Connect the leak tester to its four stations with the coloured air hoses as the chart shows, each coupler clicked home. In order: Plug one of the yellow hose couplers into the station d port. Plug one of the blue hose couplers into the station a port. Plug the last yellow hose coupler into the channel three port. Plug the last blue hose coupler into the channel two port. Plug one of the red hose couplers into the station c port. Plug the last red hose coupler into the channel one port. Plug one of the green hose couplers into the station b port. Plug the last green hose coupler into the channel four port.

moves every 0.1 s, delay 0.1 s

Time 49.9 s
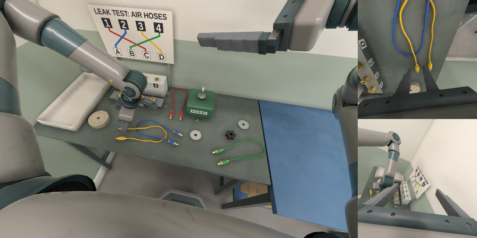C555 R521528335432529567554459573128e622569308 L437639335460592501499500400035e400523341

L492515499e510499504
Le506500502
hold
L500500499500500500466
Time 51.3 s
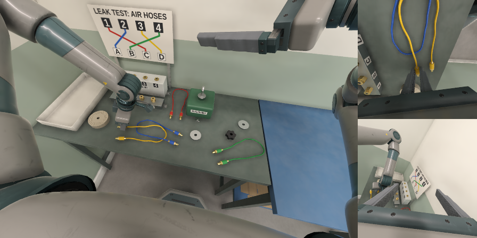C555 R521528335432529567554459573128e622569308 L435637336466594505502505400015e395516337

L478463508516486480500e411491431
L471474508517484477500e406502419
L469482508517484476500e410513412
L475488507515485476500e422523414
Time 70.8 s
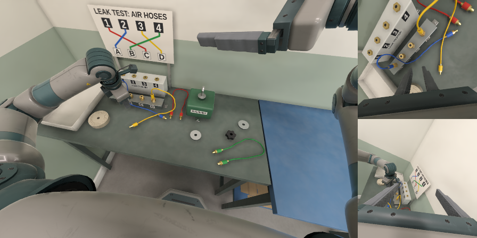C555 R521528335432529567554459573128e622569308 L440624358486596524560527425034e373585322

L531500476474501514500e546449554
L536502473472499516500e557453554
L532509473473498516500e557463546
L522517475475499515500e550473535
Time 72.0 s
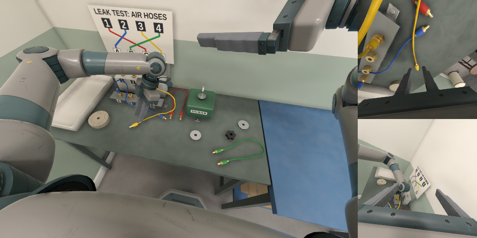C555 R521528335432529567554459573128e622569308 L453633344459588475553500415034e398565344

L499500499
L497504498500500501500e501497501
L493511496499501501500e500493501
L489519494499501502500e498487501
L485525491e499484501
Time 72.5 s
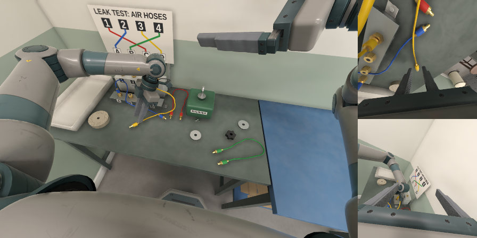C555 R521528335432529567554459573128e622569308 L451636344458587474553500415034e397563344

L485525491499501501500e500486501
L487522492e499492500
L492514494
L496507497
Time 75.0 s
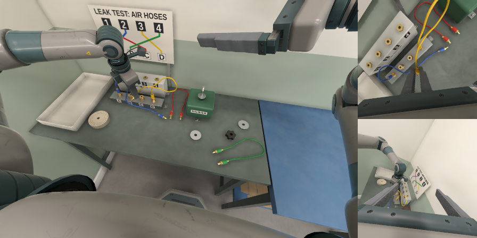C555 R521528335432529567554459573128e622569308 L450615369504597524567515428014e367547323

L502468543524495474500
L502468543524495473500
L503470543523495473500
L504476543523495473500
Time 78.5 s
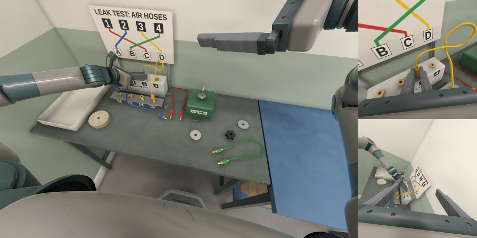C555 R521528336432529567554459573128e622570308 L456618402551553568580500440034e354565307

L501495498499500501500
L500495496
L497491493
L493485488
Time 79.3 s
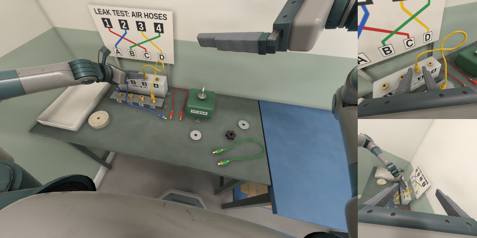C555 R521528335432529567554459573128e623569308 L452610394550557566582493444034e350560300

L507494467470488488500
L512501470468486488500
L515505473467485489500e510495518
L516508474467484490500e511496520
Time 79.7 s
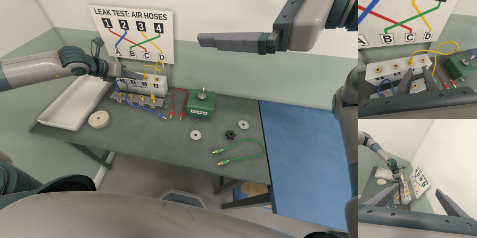C555 R521528335432529567554459573128e623569308 L454609384550569552586466463034e351557301

L517508476467483491500e513495523
L517510476468483492500
L517510477468482493500
L517510478468481494500
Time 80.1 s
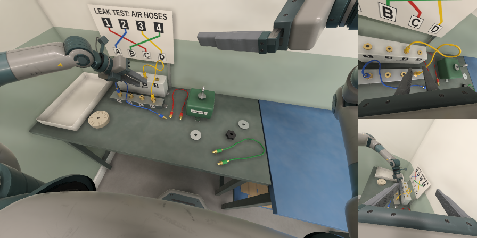C555 R521528335432529567554459573128e622569308 L459611377549580535586450494034e355556308

L517510477468481496500
L517510477468480497500
L516509477468480498500
L517510477468479499500
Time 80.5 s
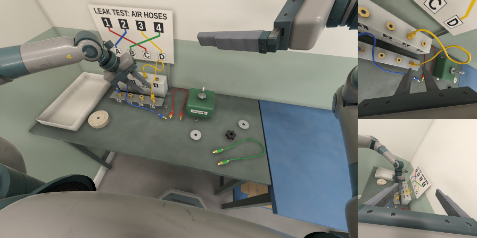C555 R521528335432529567554459573128e622569308 L464615371547587516582450529034e360556315

L516510478468479501500
L517512478469479502500
L517514478469479504500e524503525
L516517478470479505500e523503523
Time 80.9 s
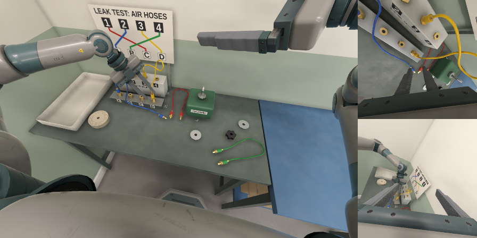C555 R521528335432529567554459573128e622569308 L469619364545589496572467562034e366557322

L515519479471480506500
L513521481474482506500
L511521485479486505500
L508520490485490504500
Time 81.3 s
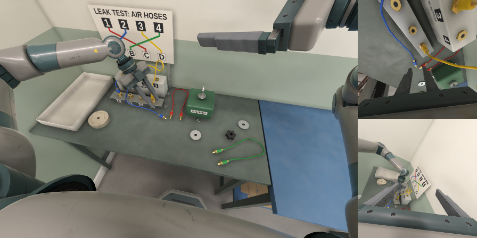C555 R521528335432529567554459573128e622569308 L473626358542588479558492581034e373559328

L505514493491494503500
hold
hold
hold
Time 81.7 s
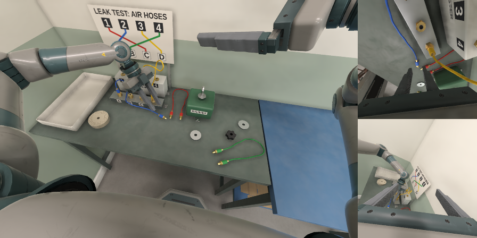C555 R521528335432529567554459573128e622569308 L474629357541588474554500584034e375561330

hold
L501507499500499500493
L501514499
L504522497
L507525494
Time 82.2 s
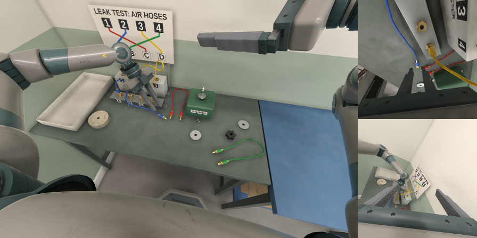C555 R521528335432529567554459573128e622569308 L474632357541588474553500585027e375563330

L511527492
L512526491
L512524492
L511520493
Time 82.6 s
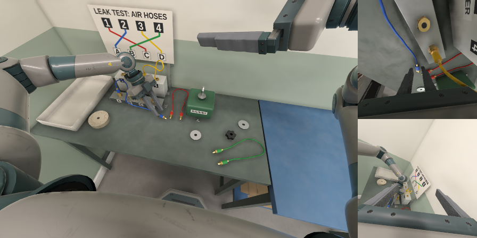C555 R521528335432529567554459573128e622569308 L477640355541587474553500585027e377567331

L507514495
hold
hold
L501501498500500500473
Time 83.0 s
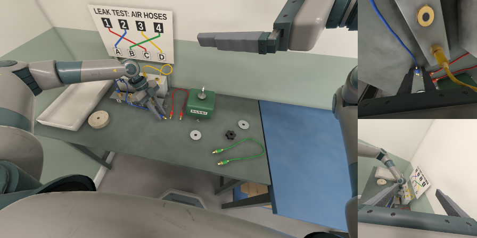C555 R521528335432529567554459573128e622569308 L479644354541588475553500585027e378568331

hold
hold
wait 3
L499491501501501499500
L496481504504502499500
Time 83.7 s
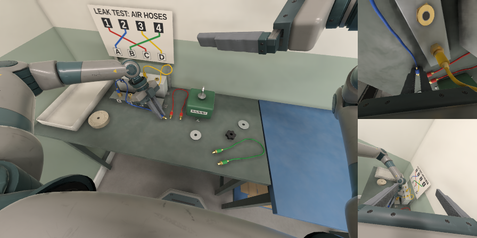C555 R521528335432529567554459573128e622569308 L480644354541588475553499585014e378568331

L491467510509506497500
L486456515515510496500e483476490
L480454519521514495500
L476456523526517494500
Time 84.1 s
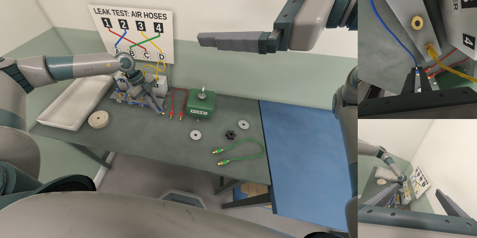C555 R521528335432529567554459573128e622569308 L476633358542589483560487579014e373562328

L474463525529520495500
L473469526531521495500
L472474527531521497500
L472476527532520498500
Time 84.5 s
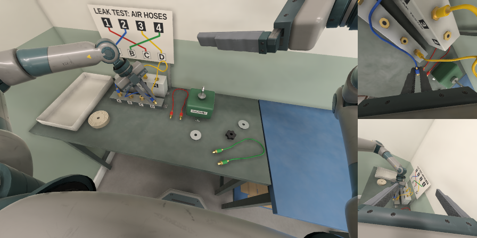C555 R521528335432529567554459573128e622569308 L467622367546589504575459552014e365558320

L472477527532520499500
L473477526532520500500
L472477526532519502500
L472477526532519503500
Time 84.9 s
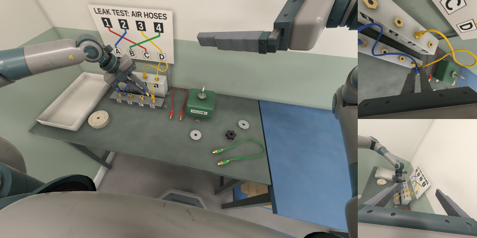C555 R521528335432529567554459573128e622569308 L459616375549585521582447523014e357557311

L472476526533518505500
L472476526533518506500
L472476526533517507500
L472476526533517508500
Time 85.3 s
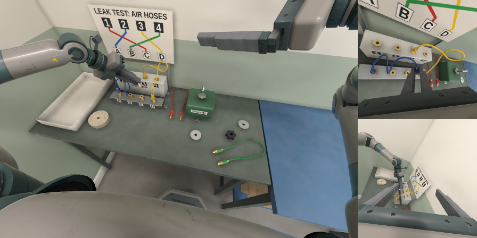C555 R521528335432529567554459573128e622569308 L450609384551577540586450488014e351556302

L472477526533516509500
L473478526534515510500
L477483528534514511500
L481490530533513512500
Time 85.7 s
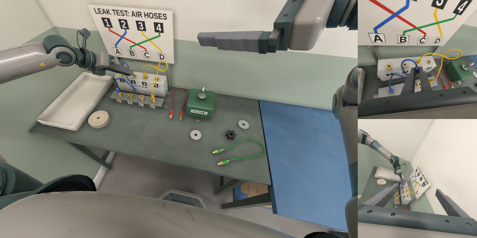C555 R521528335432529567554459573128e623569309 L442603392552564556585468458014e347556294

L488503532531511512500e500503500
L496515532527509511500e504507508
L503521526521507509500e507511513
L507521519515505506500
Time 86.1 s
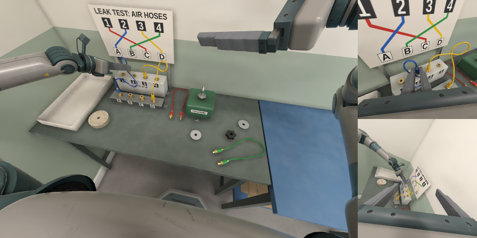C555 R521528335432529567554459573128e623569308 L439606403552552568582493443014e347557295

L506515510
hold
L502502501502500501500
hold
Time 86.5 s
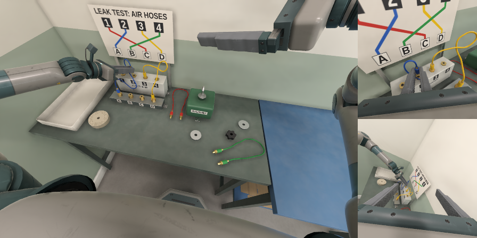C555 R521528335432529567554459573128e623569308 L441610405552548571580500441014e348560297

hold
hold
hold
L500503499
L500508499
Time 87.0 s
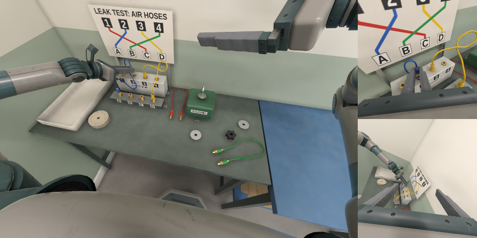C555 R521528335432529567554459573128e623569308 L441610405552548571581500441014e348560297

L500513499
L501516499
L501517499
L500519498498500501500
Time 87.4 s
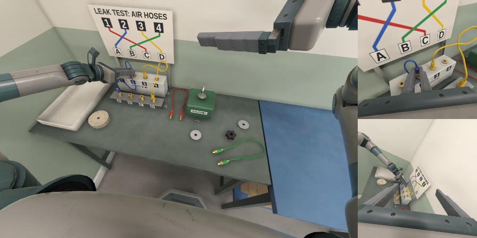C555 R521528335432529567554459573128e622569309 L441614406552547571580500441014e349562297

L500519498497500502500
L499519499496500503500
L499519499
L499519498
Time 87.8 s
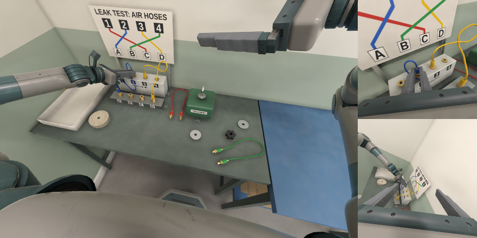C555 R521528336432529567554459573128e622570309 L440615407553547571580501440014e349563299

L499519498495499503500
hold
hold
hold
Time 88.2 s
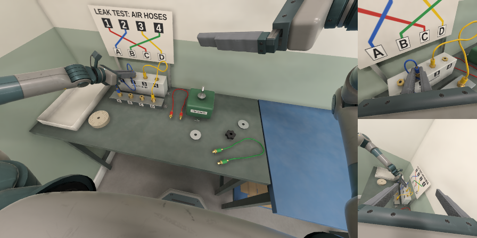C555 R521528336432529567554459573128e622569309 L440616407552548571580501440014e349563299

hold
R502506498494501503496 L499508498
R505512497488502505492 L499504498497500502520
R508519495483504507500 L499503498
R511521493479505509494 L500500497
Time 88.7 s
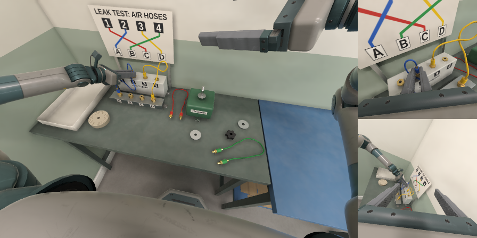C555 R522530335432532566556466575120e623571308 L440618406551549570581500441035e349563298

R513526490475507510500 L498489493
R516530489471508512493 L493482485499500501500
R516534488468510512500 L490473474497499501500
R517536489466511513493 L492468464493499502500
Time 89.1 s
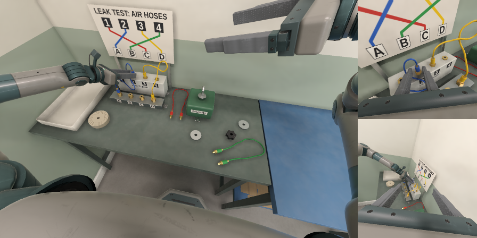C555 R526538332432541561564493576107e626575304 L439615404551551569580500441034e347560295

R517537488465512512500 L508476457484497504500
R518537488465513511494 L528488454474496506500
R518536488466514510500 L547503456467495508500e524495547
R519537489466515510493 L556513459464495510500e537495566
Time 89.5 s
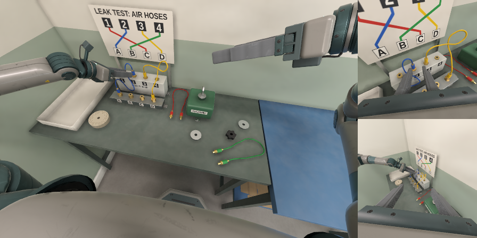C555 R531550329433553552572529563094e630581300 L442608392546564561583493444034e348557297

R518536489466516509500 L560518461463494512500
R518537488466517508494 L560519461464493513500
R518535487466518507500 L560518461464492514500
R518536487466519506493 L560517461465491515500
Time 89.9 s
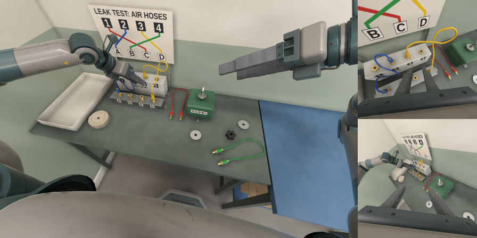C555 R536561326435563542576555535081e633585294 L459614380535587534587483455034e363556319

R518535487467519506500 L559516462465491516500e584492573
R518536487467520505494 L559515462466491517500
R518535487468520504500 L557516462466490517500
R517535487468521503493 L554516464467490518500
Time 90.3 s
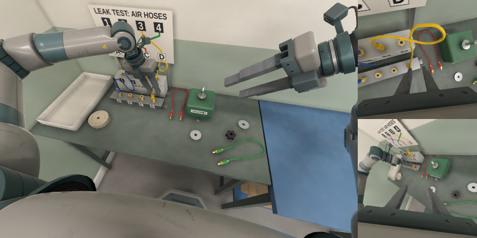C555 R541572322438572531575566497068e637588288 L477619368517599502594484470034e389553340

R517535487468521502500 L545521468470491517500
R517535488468522501494 L535524474473492516500
R517535487468522499500 L521525481479494514500
R517534488469523498493e516496479 L511523488484495511500
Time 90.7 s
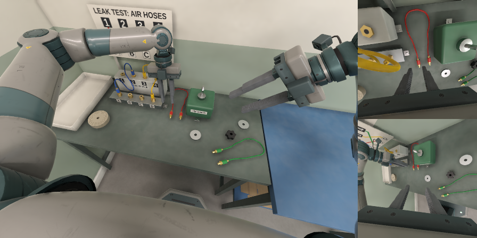C555 R547583319442579518568560458055e640590282 L490626359500596471598495483034e412557350

R516534487469523497500e517494479 L504516493
R517533487470524497494 L500509496495498503500
R517533487470524496500
R517533487471524495496
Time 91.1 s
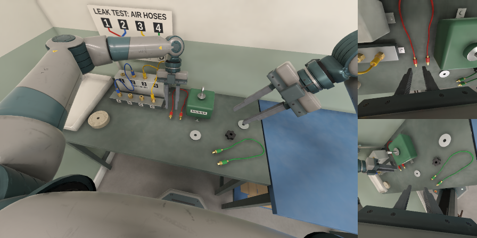C555 R552595315446584505554539425042e645590275 L492632357494591460599500487034e418561351

R515529489475522494500
R513525490478519494496
R511521492482516494500
R509518493484514495500
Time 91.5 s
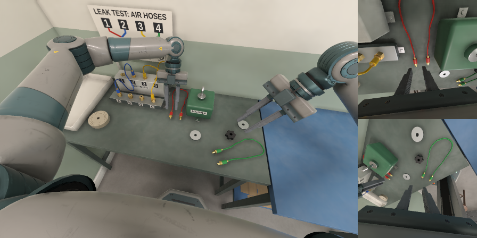C555 R557605312451587492534511407034e647590272 L492632357494591460599500487034e418561351

R506513494489510496500
hold
hold
R500500499
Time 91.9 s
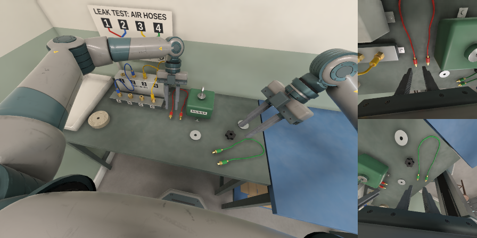C555 R559608311453587488526500403034e647591271 L492632357494591460599500487034e418561351

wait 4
R498498499 L499499500
hold
hold
hold
